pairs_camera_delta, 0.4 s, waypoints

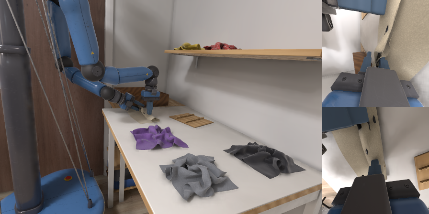R -66 29 1063, -9 96 25, 90 -3 43, 0. L -125 2 1158, 78 36 52, -48 87 11, 25. Base. Camera 336, 8 -96 -25

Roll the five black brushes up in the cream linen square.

R: position x=+0 y=+2 z=+1
